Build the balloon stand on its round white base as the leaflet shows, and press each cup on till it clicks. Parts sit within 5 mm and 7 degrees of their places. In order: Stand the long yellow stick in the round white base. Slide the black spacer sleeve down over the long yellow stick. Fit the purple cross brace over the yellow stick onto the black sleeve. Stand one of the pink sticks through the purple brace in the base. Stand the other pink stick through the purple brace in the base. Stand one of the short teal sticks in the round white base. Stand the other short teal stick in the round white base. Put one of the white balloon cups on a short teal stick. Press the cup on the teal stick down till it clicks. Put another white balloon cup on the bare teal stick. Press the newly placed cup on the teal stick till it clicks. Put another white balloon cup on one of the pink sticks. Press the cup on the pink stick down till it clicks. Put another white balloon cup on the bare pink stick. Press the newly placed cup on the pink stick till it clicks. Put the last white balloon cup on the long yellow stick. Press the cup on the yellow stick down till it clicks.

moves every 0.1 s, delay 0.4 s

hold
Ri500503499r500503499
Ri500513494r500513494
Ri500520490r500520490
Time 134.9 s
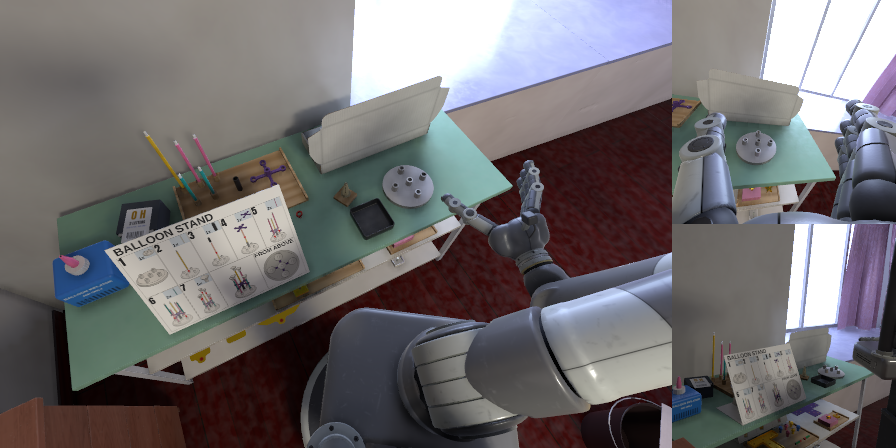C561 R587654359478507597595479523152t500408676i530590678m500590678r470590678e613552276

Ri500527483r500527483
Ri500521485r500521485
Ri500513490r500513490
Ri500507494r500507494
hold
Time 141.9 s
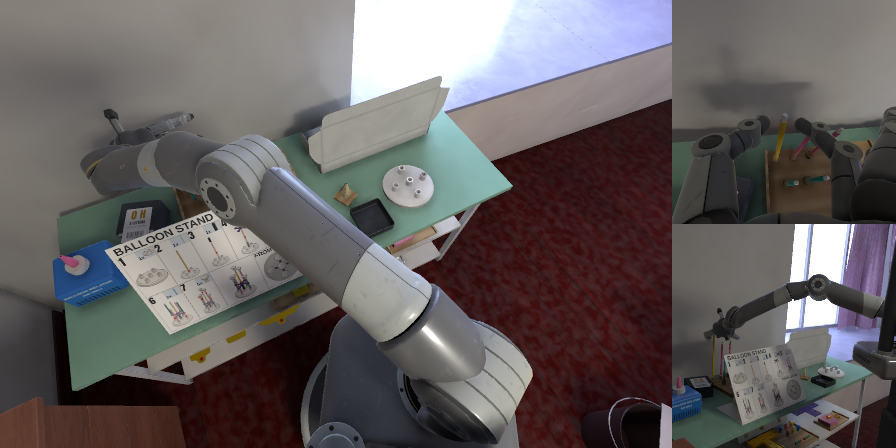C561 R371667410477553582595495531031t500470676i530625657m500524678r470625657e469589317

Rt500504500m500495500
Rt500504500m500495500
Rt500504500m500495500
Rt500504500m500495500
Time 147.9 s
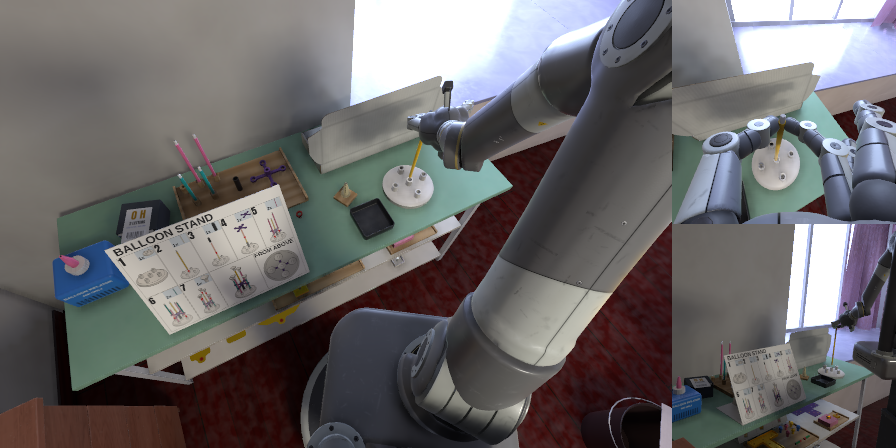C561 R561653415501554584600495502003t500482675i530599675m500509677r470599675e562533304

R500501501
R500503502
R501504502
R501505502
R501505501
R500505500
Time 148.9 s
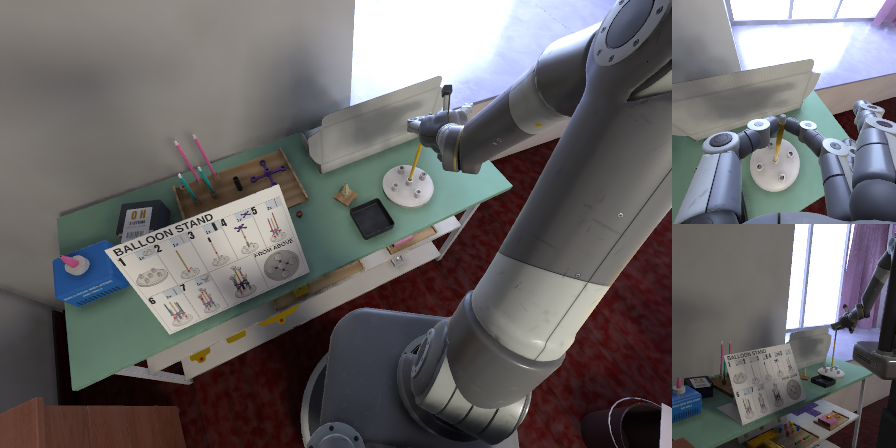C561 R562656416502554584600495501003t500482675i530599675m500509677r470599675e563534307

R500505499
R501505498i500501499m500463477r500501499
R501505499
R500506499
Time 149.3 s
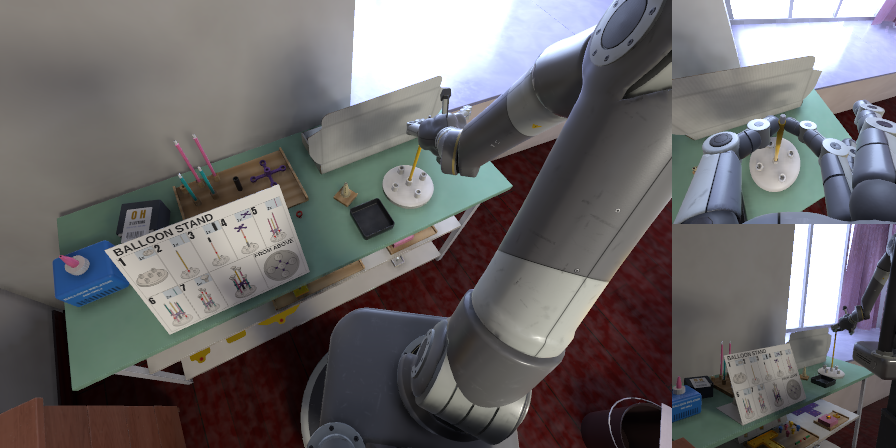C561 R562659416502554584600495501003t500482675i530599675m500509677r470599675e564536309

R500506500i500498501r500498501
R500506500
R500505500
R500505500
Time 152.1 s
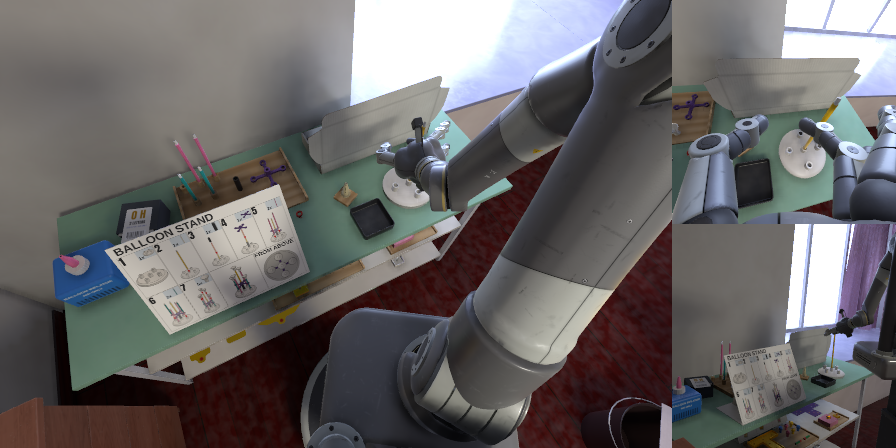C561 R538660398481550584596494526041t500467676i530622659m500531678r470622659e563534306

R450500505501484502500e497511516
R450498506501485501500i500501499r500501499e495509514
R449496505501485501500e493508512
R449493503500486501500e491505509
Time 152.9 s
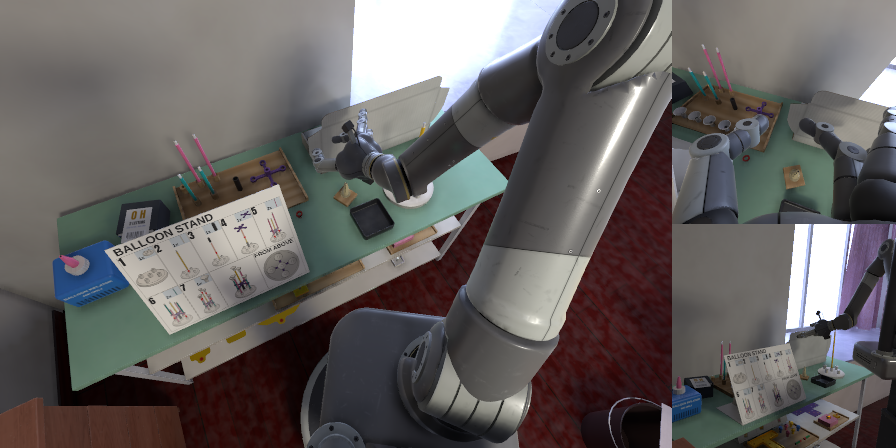C561 R492662399442544568574494567041t500467676i530625657m500531678r470625657e561543320

R454518505499487498500
R461529508499488498500
R466536510498489497500
R471541511499490497500
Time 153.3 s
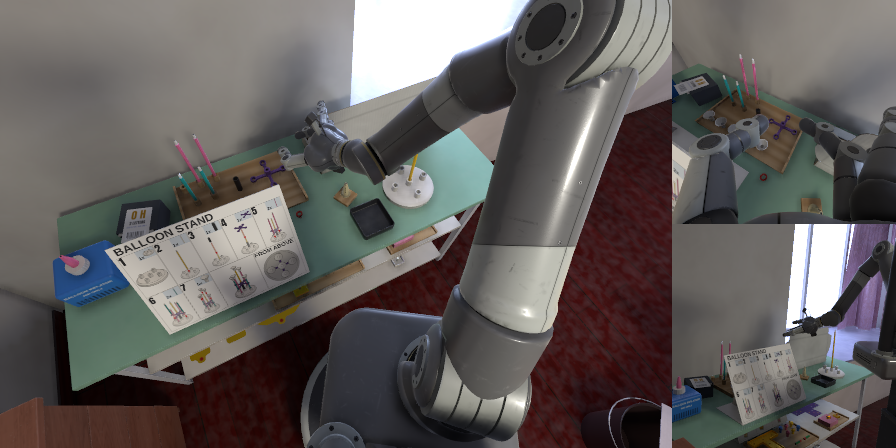C561 R469660399429545555559494581041t500467676i530625657m500531678r470625657e555545324

R473543512499490498500e488545529
R476545513499491498500
R477546513499492498500
R478545512499492498500
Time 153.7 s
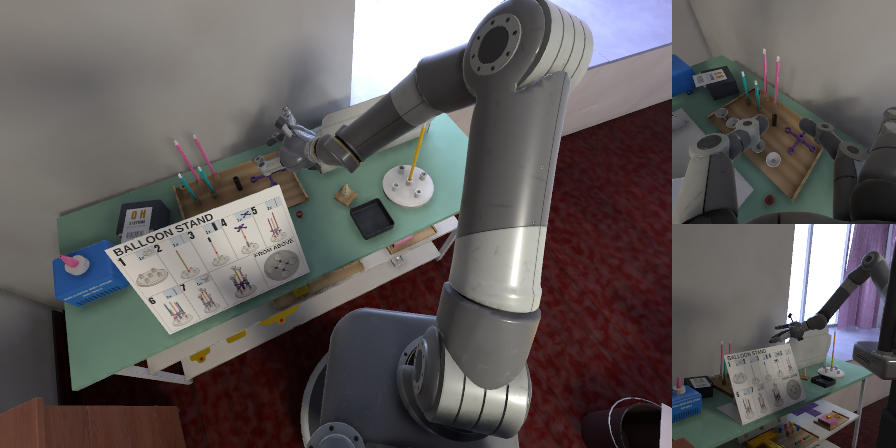C561 R450671402422549539542495590041t500467676i530625657m500531678r470625657e551559337

R479543512500493498500
R482538510500495499500
R485532508500496499500
R489522506
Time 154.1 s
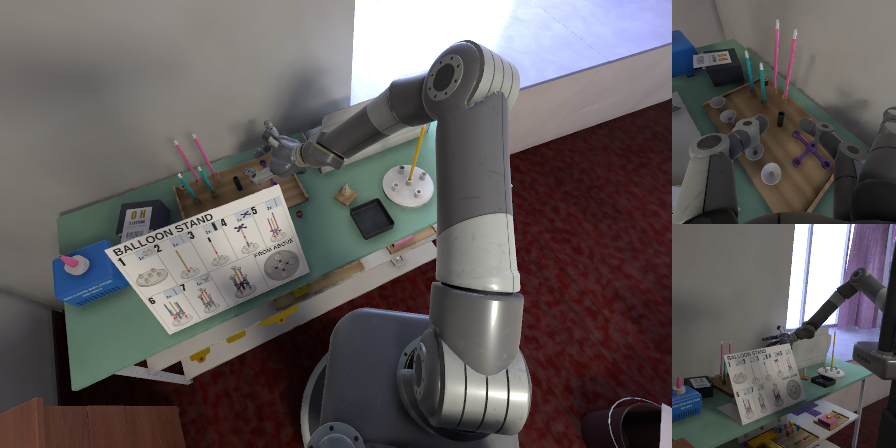C561 R438690407419551527528495596041t500467676i530625657m500531678r470625657e545580349

R492514504500499500500
R496506502
hold
hold
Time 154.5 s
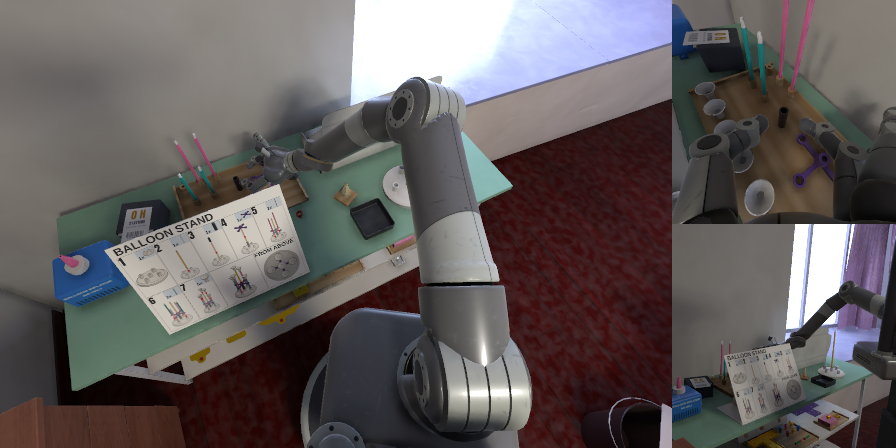C561 R430707411417553518518495598041t500467676i530625657m500531678r470625657e534596354

hold
hold
R493505502t500505500m500496500
R486510503t500506500m500495500
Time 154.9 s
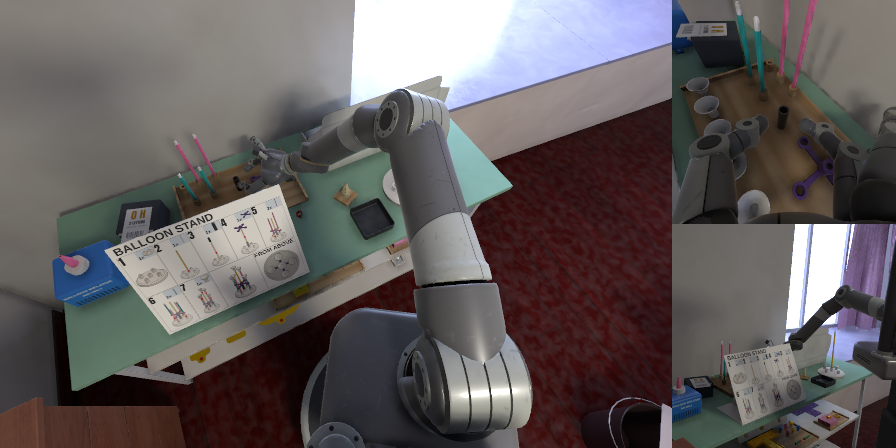C561 R427711412417553517517495598041t500467676i530625657m500531678r470625657e531600354

R484513503t500506500m500495500
R485512503t500506500m500495500
R489508502t500506500m500495500
R491506501t500506500m500495500
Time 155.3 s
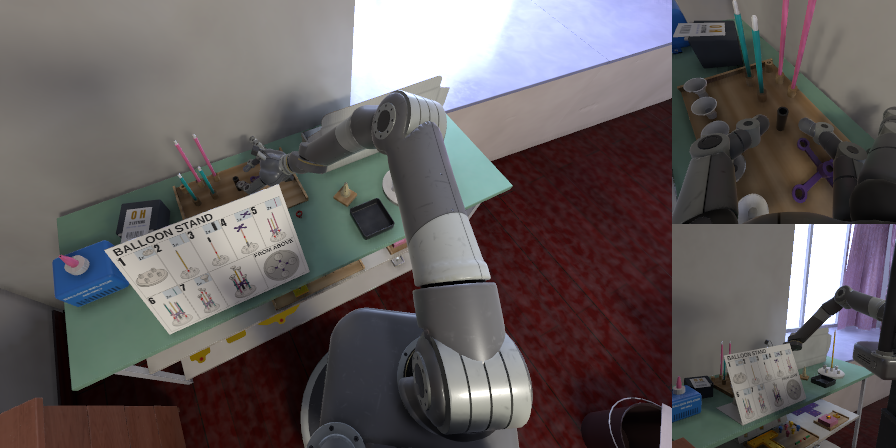C561 R425712413417553518517495598037t500469676i530625657m500529678r470625657e530601354

Rt500506500m500495500
R499501500t500505500m500495500
Rt500505500m500495500
R500498500t500501500m500499500
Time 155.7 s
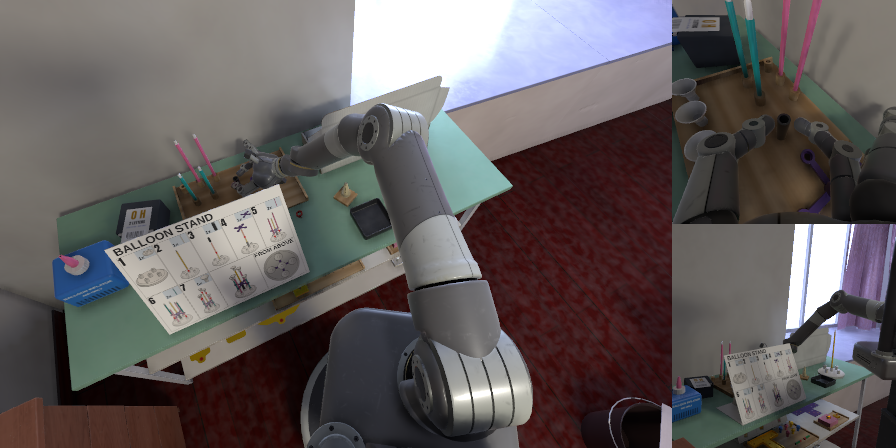C561 R419717414417553517517495598024t500476676i530625657m500523678r470625657e524607354

R500490500t500510496i500497503m500484494r500497503
R501479500t500520490i500493506m500469484r500493506
R507470500501501500500t500528486i500493506m500460477r500493506
R513466500500503500500t500527486i500492506m500462478r500492506
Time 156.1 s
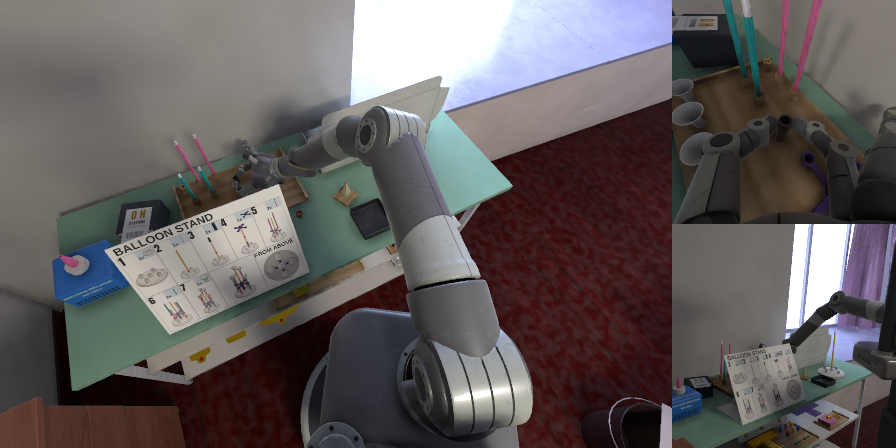C561 R418718414417553518518495598016t500481676i530625657m500519679r470625657e523609354

R521461500500504500500i500492506m500461478r500492506
R526458500500505500500i500492506r500492506
R529457501500506500500i500492505r500492505
R530458501500506500500i500492505r500492505
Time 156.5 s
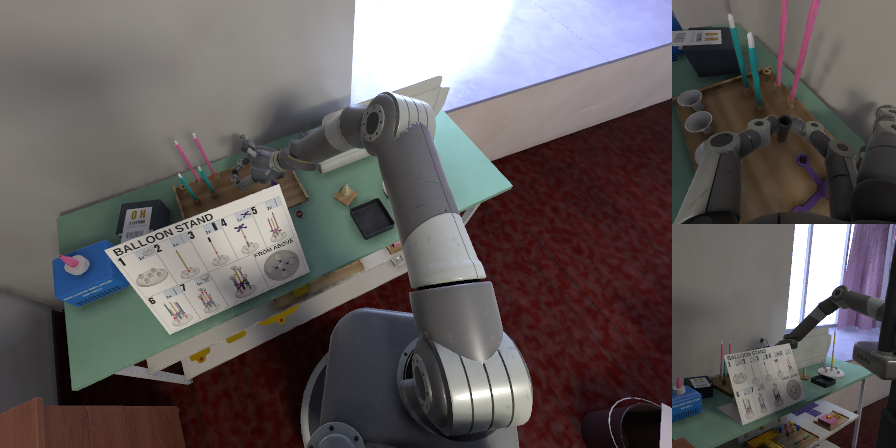C561 R421708414417553519519494598011t500482675i530618662m500516677r470618662e525601353

R531458500499506500500i500493504r500493504
R532459500499507500500i500493504r500493504
R533460500500507501500
R534461501500507501500i500495502r500495502
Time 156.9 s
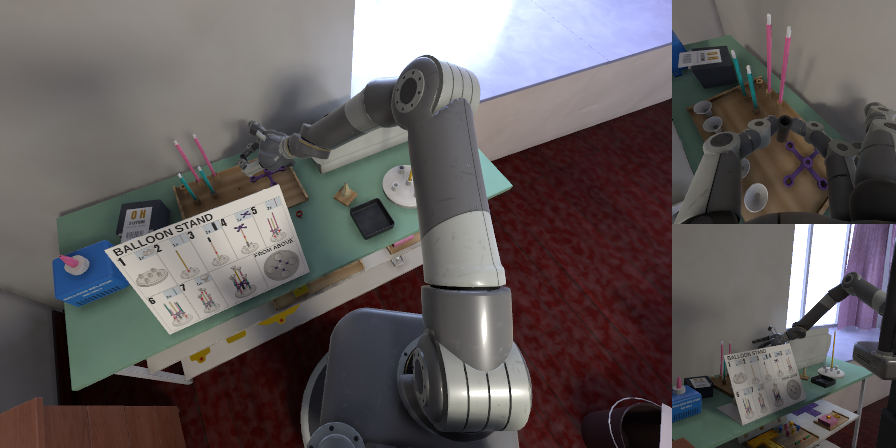C561 R432689415420553527528494596011t500483675i530608670m500517677r470608670e536583350

R535463501500507500500
R536464500500507500500i500497501r500496501
R539466500500508500500i500496502r500496502
R541468501500508500500
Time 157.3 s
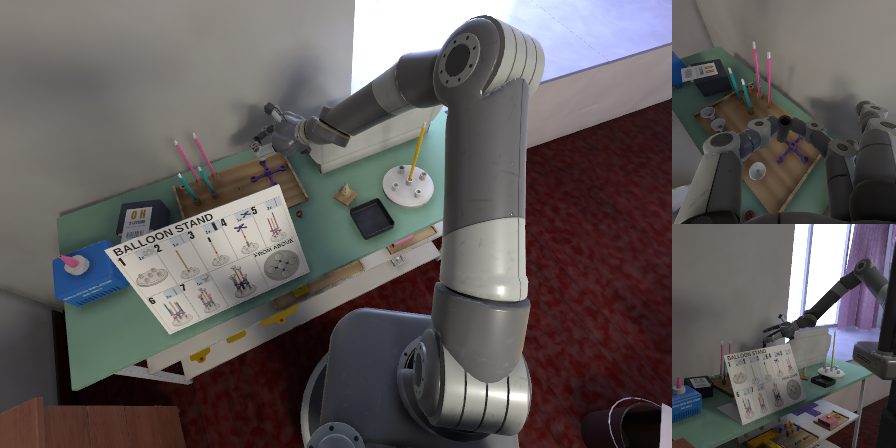C561 R447672415423553536539494592011t500483675i530601674m500517677r470601674e546566342

R543472501500508500500
R545476501500509501500
R547479500500510501500
R548481500500510500500
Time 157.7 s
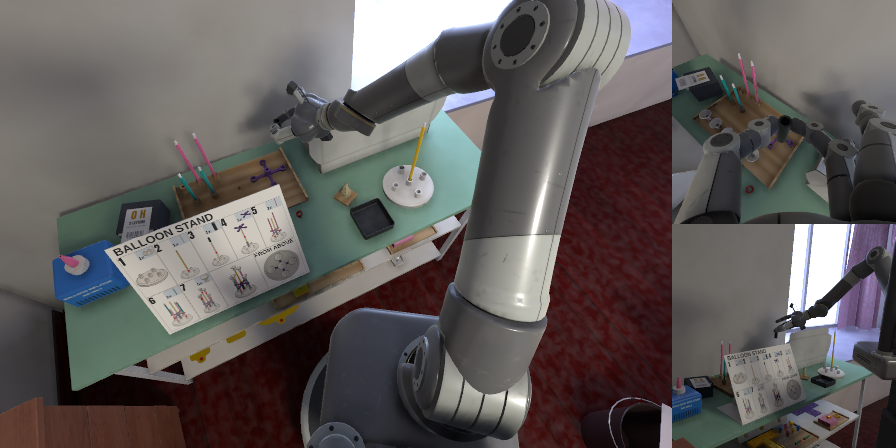C561 R464656415428553545550494587011t500483675i530596676m500517677r470595676e554551330

R547482500500509500500
R547482500500509500500
R548481500500509500500
R547480500500509500500
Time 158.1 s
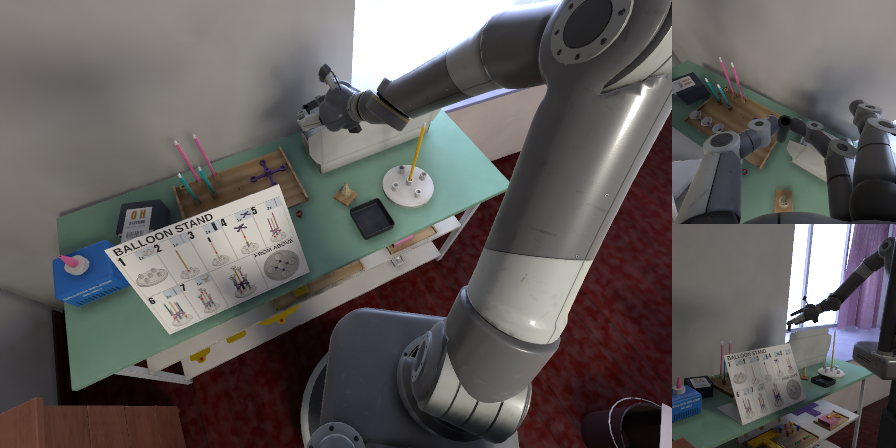C561 R484646416435552555562494578011t500483675i530594677m500517677r470594677e560540317

R547481500500510500500
R548484500499510500500
R550488500500510500500
R550493500500510500500
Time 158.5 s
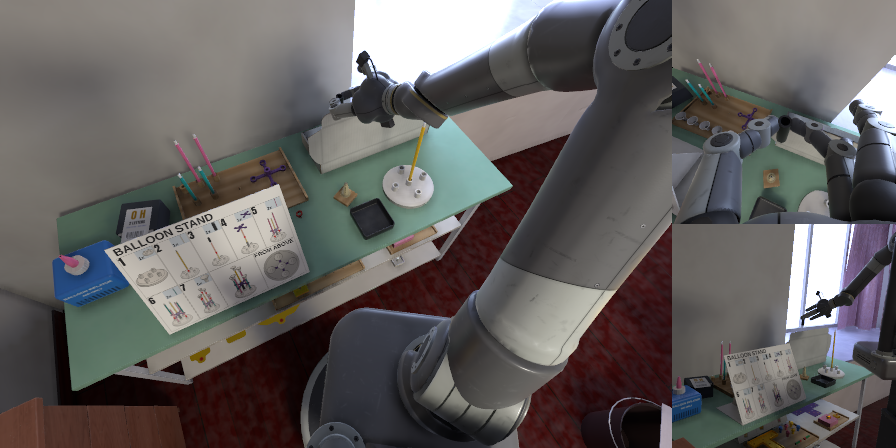C561 R505637416444552564572494569011t500483675i530594677m500517677r470594677e563533305

R550499500500510500500
R550504500500510500500
R550509500500510500500
R547512501500510500500
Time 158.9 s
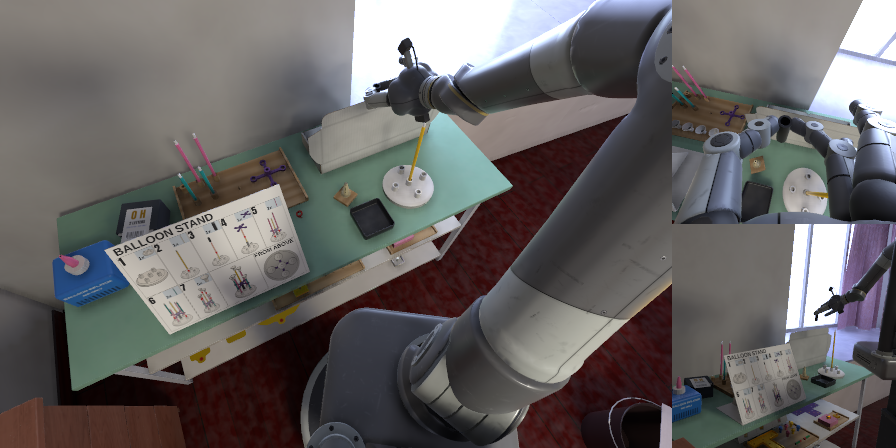C561 R527631416454552572582494557011t500483675i530594677m500517677r470594677e563528294

R539514501500508500500
R531515500500506500500
R519514500500504500500
R510511500500503499500
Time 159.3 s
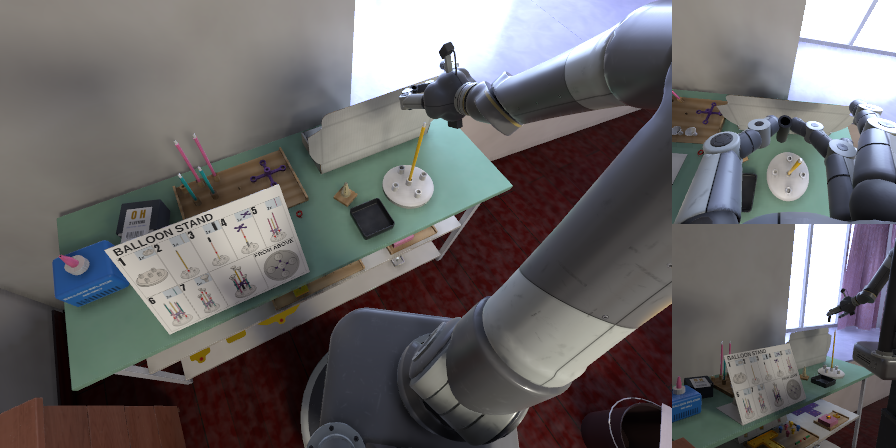C561 R550633416465553578590495544011t500483675i530594677m500517677r470594677e566528292

R504507500
hold
hold
hold
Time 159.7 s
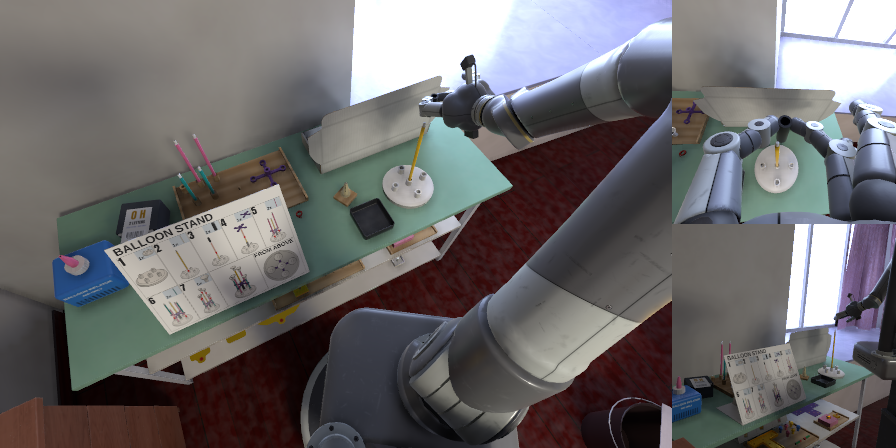C561 R561640416471552580593495537011t500483675i530594677m500517677r470594677e571530294

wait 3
R498501499
R496503498501500500500
R496504498
R496504498501500500500
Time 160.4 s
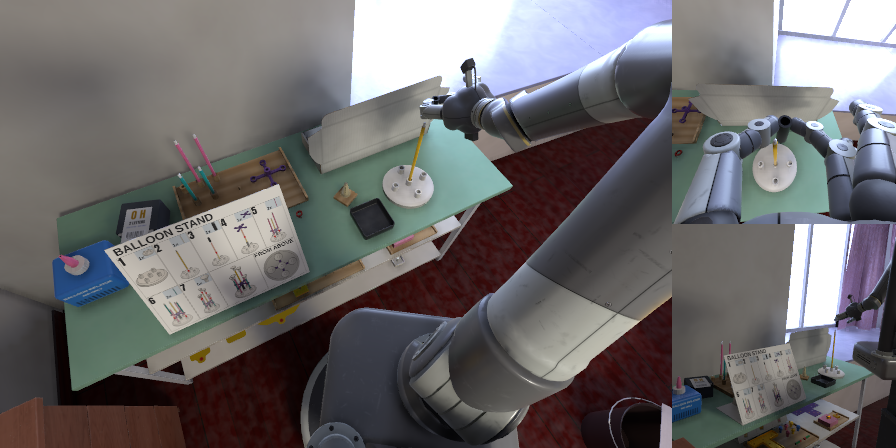C561 R562641416472553580593494536011t500483675i530594677m500517677r470594677e572531295

R496504498502500500500
R497504498
R499505499
R500505500
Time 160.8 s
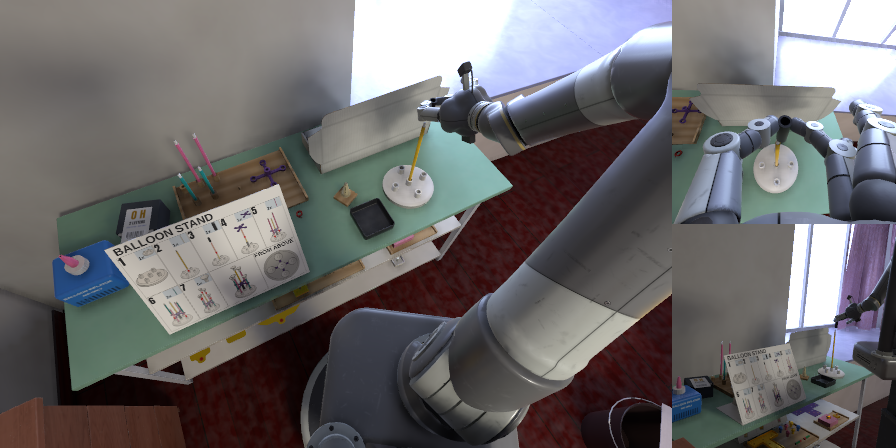C561 R560642415472552581593494536011t500483675i530594677m500517677r470594677e572531295

R500506500
R499505500
R499505500
R500505500e500502506
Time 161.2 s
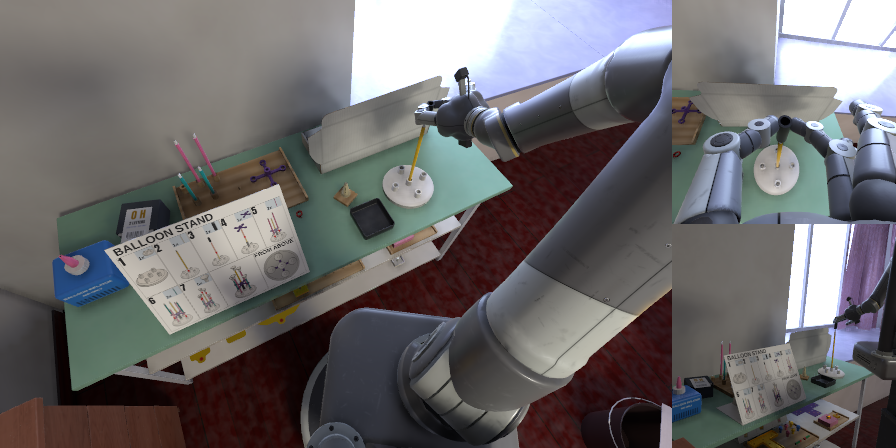C561 R559644415473551582593493536011t500483675i530594677m500517677r470594677e572532297

R500506500e500502506
R501506500e501503505
R501506500
R500504500
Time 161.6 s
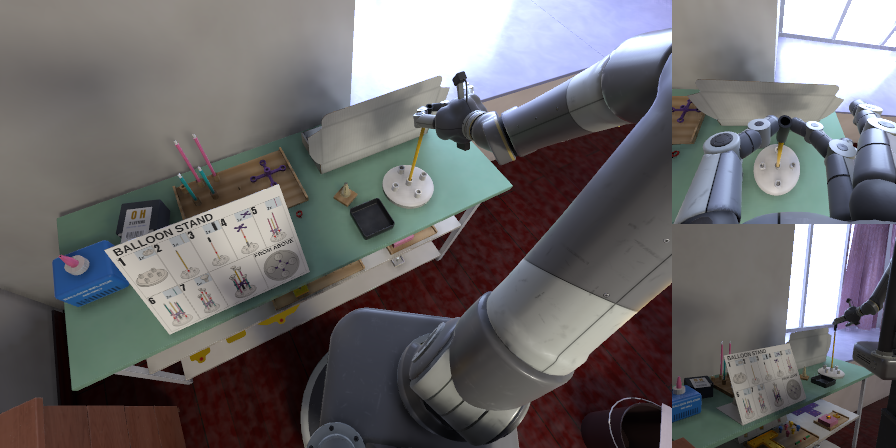C561 R559646415472551582593493536011t500483675i530594677m500517677r470594677e573533298

hold
hold
R501512500
R501526500
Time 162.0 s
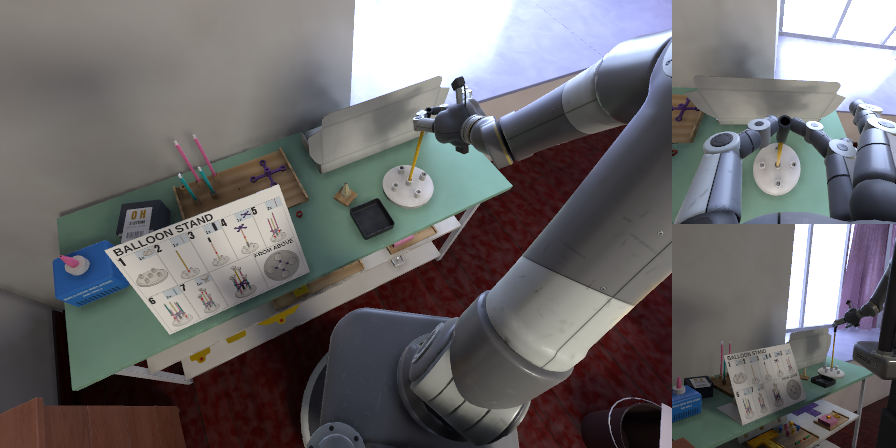C561 R560649415472551582593493536011t500483675i530594677m500517677r470594677e573534301

R502539501
R502546501
R502550500m500462479
R503551500e517537532
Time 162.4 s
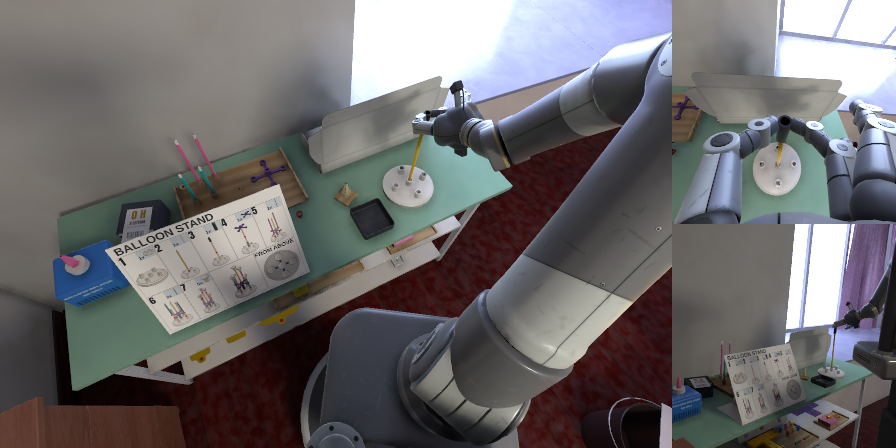C561 R560653415472551582593493536011t500483675i530594677m500517677r470594677e574535303

R502552500e515539531
R502551500e514541529
R502550500501501500500e514542526
R502547500e512542522
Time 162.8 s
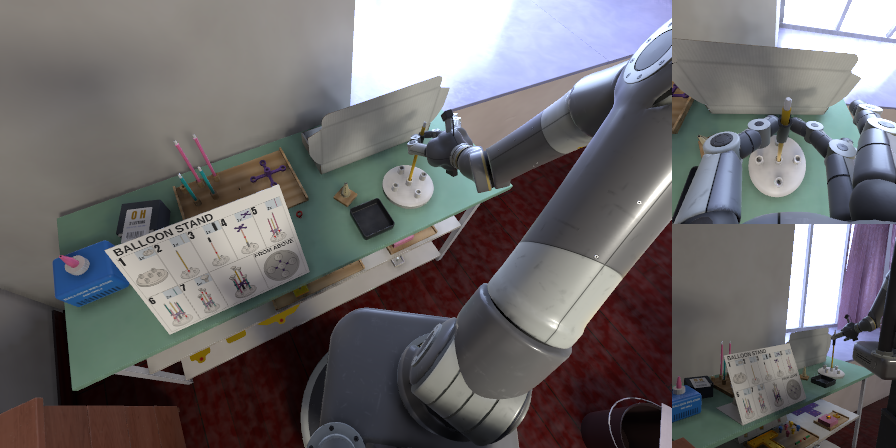C561 R560673415472551582593493536011t500483675i530594677m500517677r470594677e582547315

R502539500e509534516
R501528499e506525511
R500519499e503517508
R500513500
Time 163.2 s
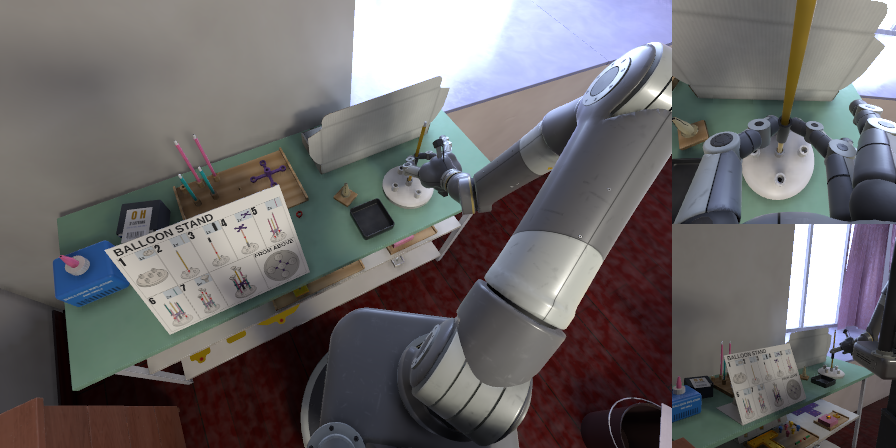C561 R561696416472550582593493536011t500483675i530594677m500517677r470594677e589565327

R500507500
R500502500
hold
hold
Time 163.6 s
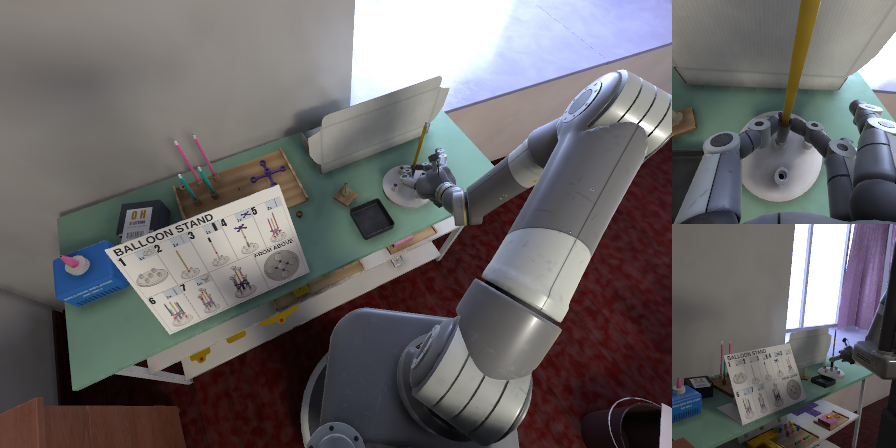C561 R562708416472550582593493535011t500483675i530594677m500517677r470594677e592578333

Rt500520491m500470486
R500499500t500507497m500489496
Rt500499500m500501500
R500499499t500498500m500502500
R503494492t500497500m500502500
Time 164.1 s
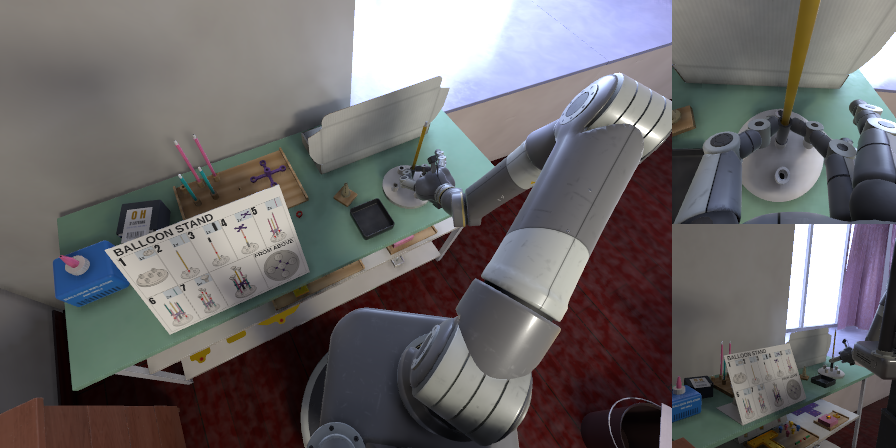C561 R562709416473550582593493535011t500483675i530594677m500517677r470594677e592580334

R505488484t500496500m500503500
R499482476t500486500i500515492m500512500r500515492
R489478472499499500500t500486500i500520488m500512500r500520488
R476476471i500520487r500520487
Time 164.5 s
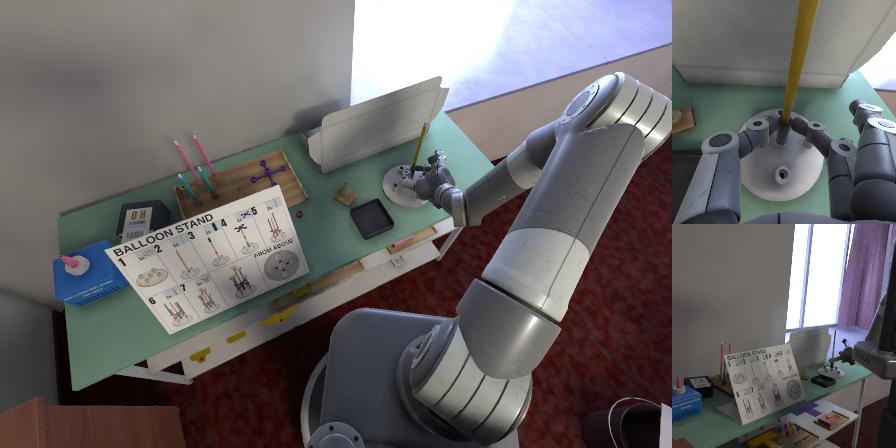C561 R562708415473550582593493535016t500480675i530594677m500520678r470594677e592579333

R465475474499499500500t500495500i500515489m500504500r500515489e481472493
R458476479498499500500i500510493r500510493e474472496
R454476484498498500500i500507495r500507495e472474497
R453475488i500504497r500504497e470476497
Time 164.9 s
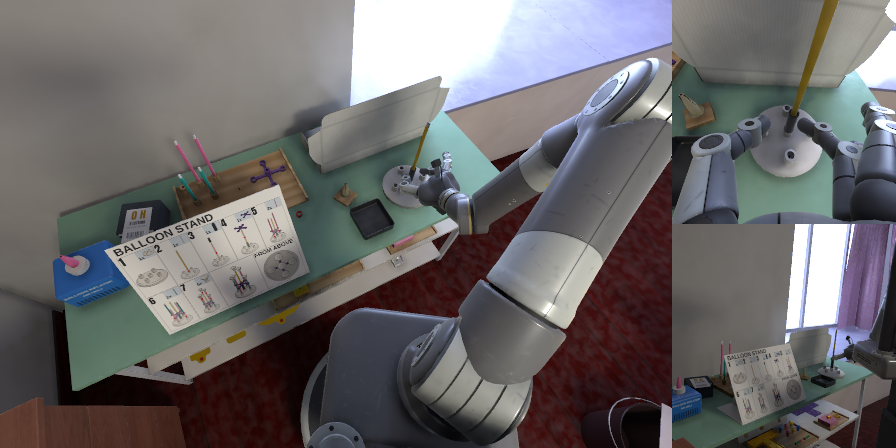C561 R560700404473551582593493535039t500468676i530609668m500530678r470609668e593571328

R453476492499499500500i500502498r500502498
R451477495499499500500
R450477498499498500500
R451478501i500503497r500503497
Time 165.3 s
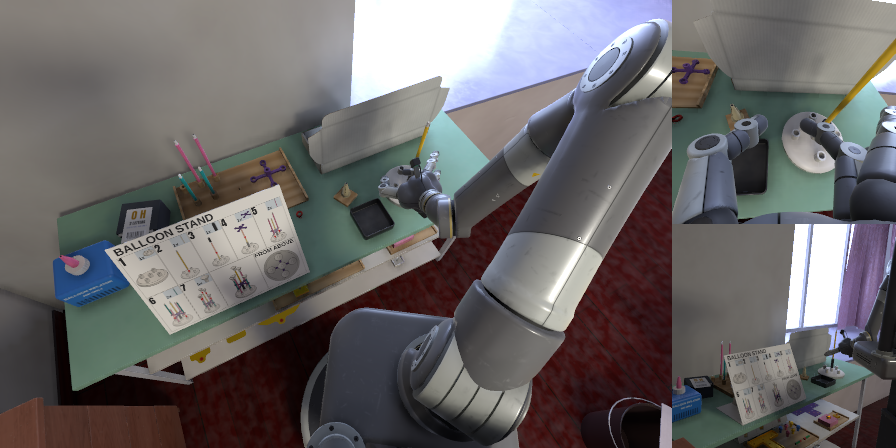C561 R541689395471552580593494537044t500465676i530623658m500532678r470623658e583558326

R451479503499498500500
R450481505499497500500
R450482507499496499500e466488494
R450484510499496499500e468491495
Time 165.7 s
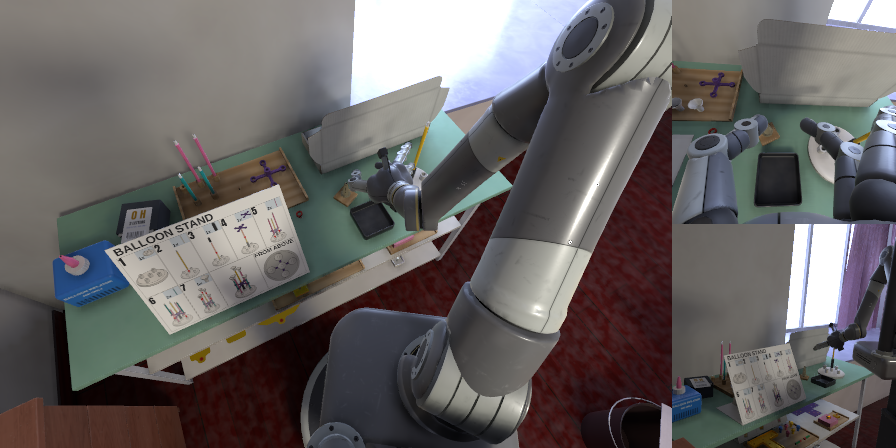C561 R520679393470554579592494539044t500465676i530622660m500533678r470622660e568549324

R449486511499496500500e472495498
R450490512499495500500e476500502
R450492515500493500500e478504505
R450496517499492500500e481508508
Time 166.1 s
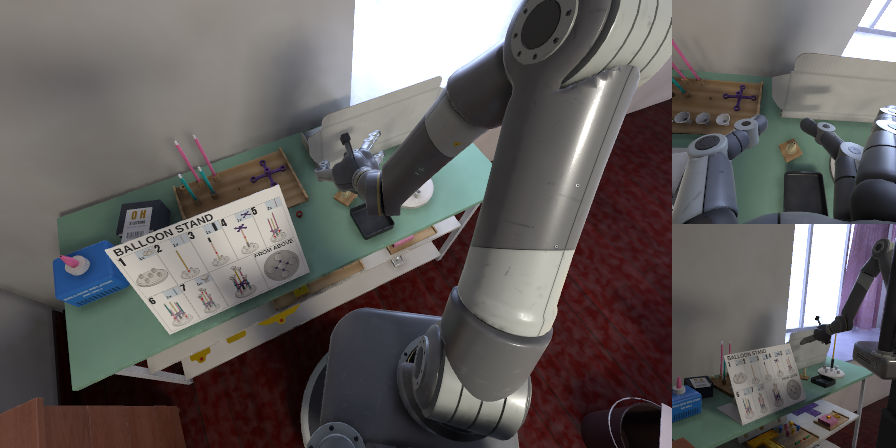C561 R497671396467555577590494543044t500465676i530622660m500533678r470622660e554542321

R450499518499492499500e483511512
R451502519499491499500e484515516
R452506520499490500500
R454510522499490500500
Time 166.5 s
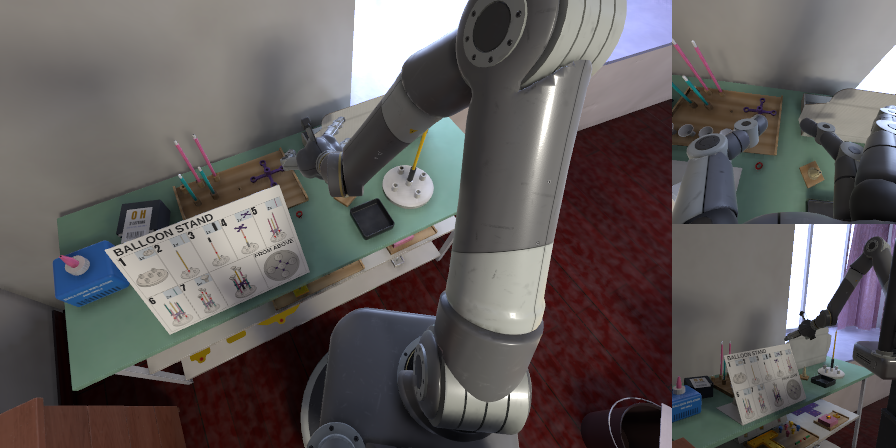C561 R475667402460556573586494551044t500465676i530622660m500533678r470622660e542542322

R456514523500490500500
R459520523500489500500
R463526522499489500500
R474535521499491499500
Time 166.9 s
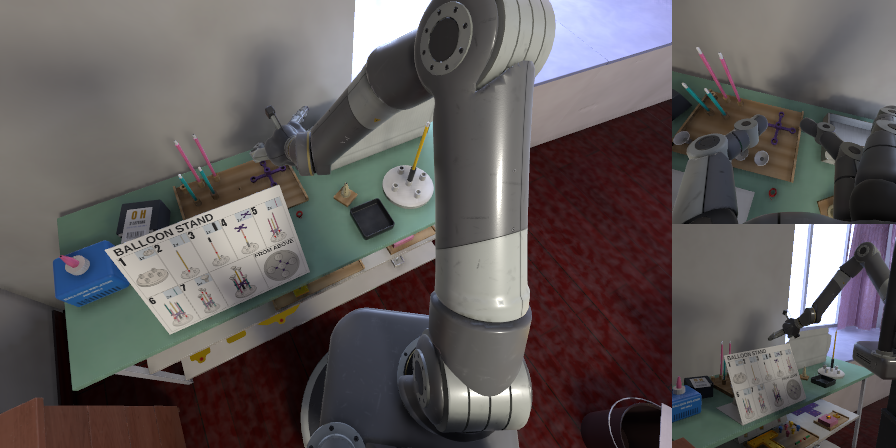C561 R453669411451558566578495562044t500465676i530622659m500533678r470622660e535548328

R485542517499493499500
R501547509499496500500
R517549502499500500500
R527546497500502500500
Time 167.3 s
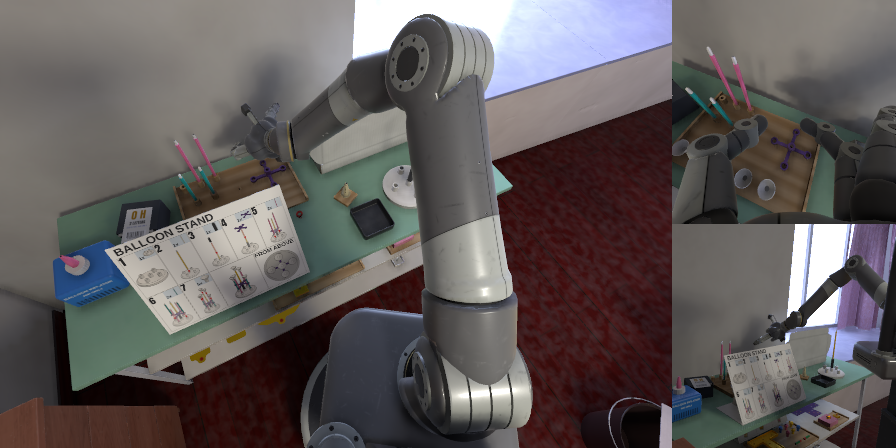C561 R435678420442559557567495574044t500465676i530622659m500533678r470622659e530564340

R529543494500504500500
R526538495499505500500e507519506
R521531496499504499500e503517505
R513523499500503499500e501515504
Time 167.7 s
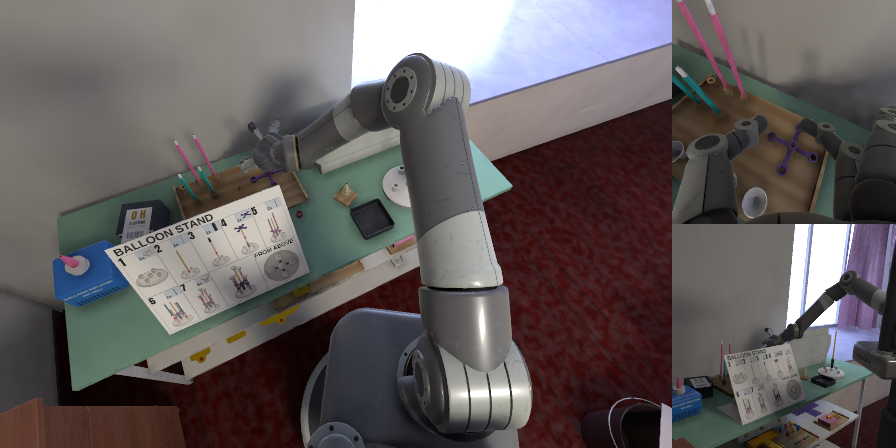C561 R436699423441561553564495577044t500465676i530622659m500533678r470622659e532582349

R506515502e498512503
R501508501
hold
hold
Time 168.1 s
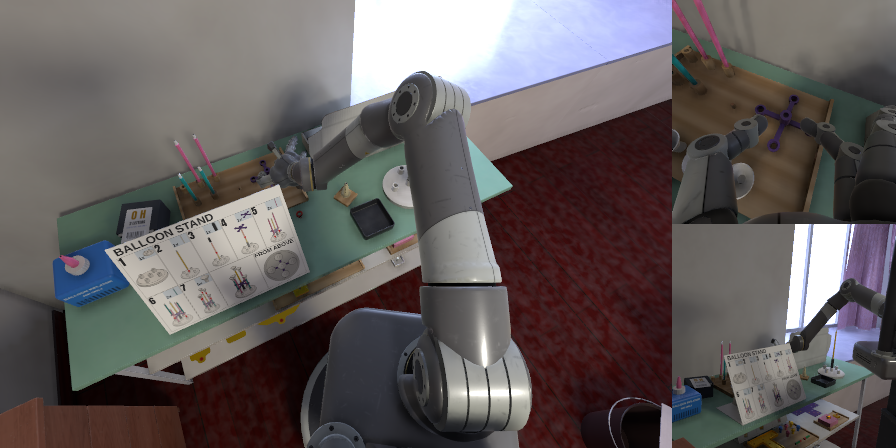C561 R447714422445562556568495573044t500465676i530622659m500533678r470622659e536592353

hold
hold
Re495498499
Re486493497
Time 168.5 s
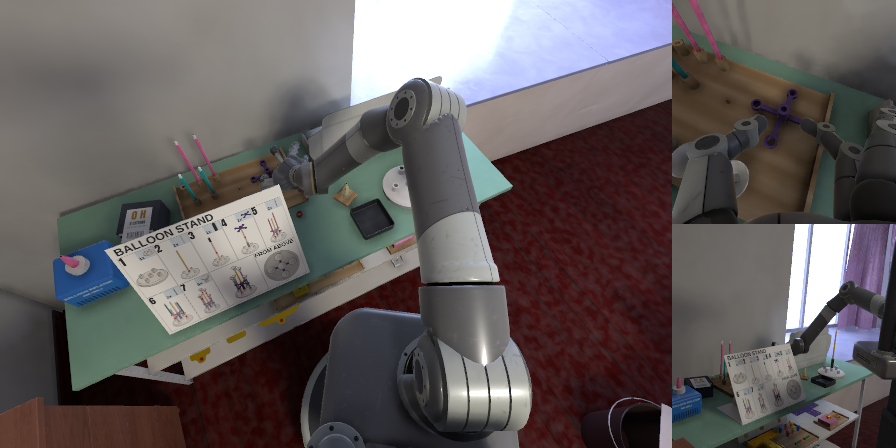C561 R447717422445561557569495572044t500465676i530622659m500533678r470622659e536595354

R500500500e478489495
Re476488494
Re476491494
Re476491493
Re475492492
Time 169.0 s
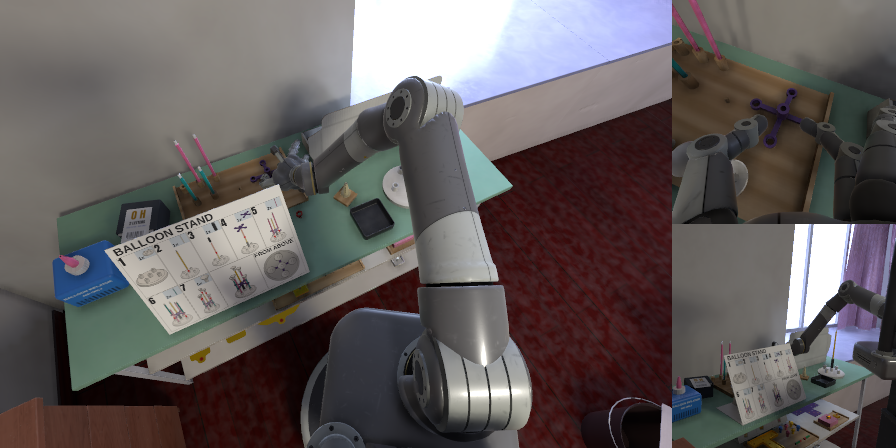C561 R447717422445561557569495572044t500465676i530622659m500533678r470622659e533594353

Re474494492
Re473494491
Re474494490
hold
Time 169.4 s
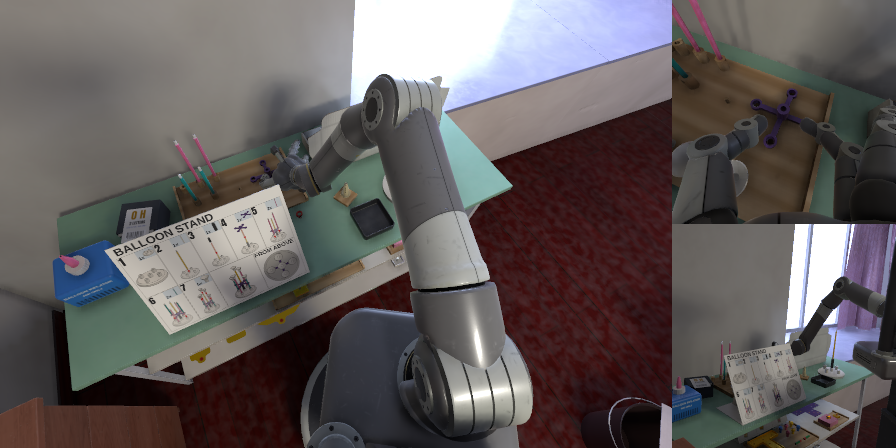C561 R447717422445561556569495572044t500465676i530622659m500533678r470622659e523590350

hold
hold
hold
hold
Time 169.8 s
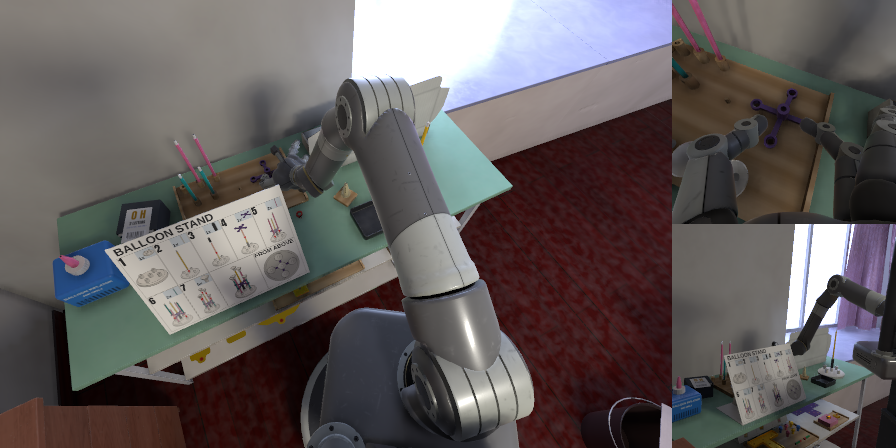C561 R447717422445561556569495572044t500465676i530622659m500533678r470622659e512587347

R495505505t500504500i500503497m500496500r500503497
R490510511500501500500
R487514512t500504500m500496500
R488513511t500504500i500503497m500496500r500503497e489518501
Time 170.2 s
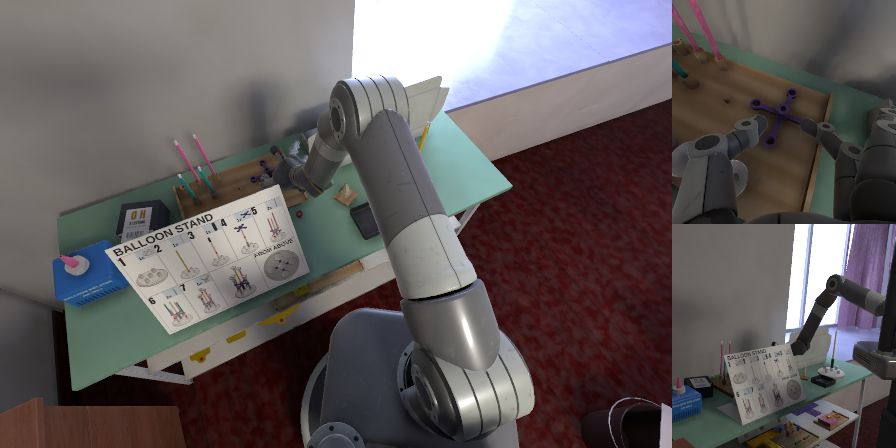C561 R447717422445561557569495572044t500465676i530622659m500533678r470622659e511587346

R491509509t500504500m500496500e490514500
R493506507t500504500m500496500e494510500
Rt500504500m500496500e499506501
R500501500t500504500m500496500
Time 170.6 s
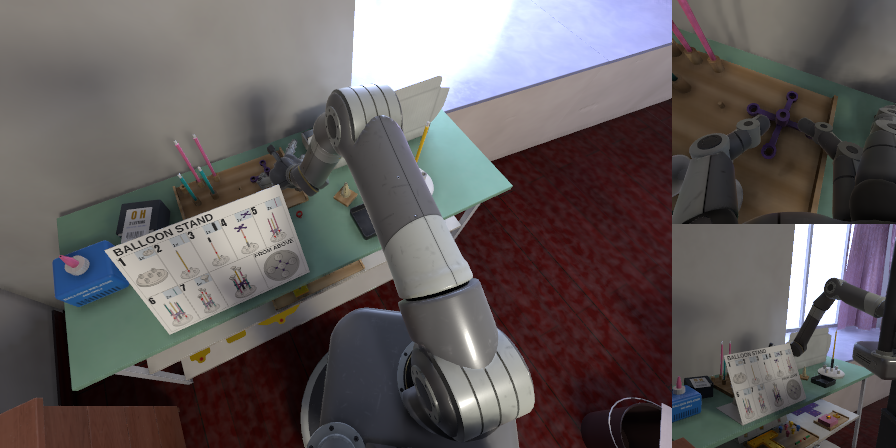C561 R444721426446562557570495572037t500469676i530621660m500529678r470621660e509592347

Rt500504500m500496500
R500500500t500504500m500496500
Rt500504500m500496500
R500498500t500504500m500496500
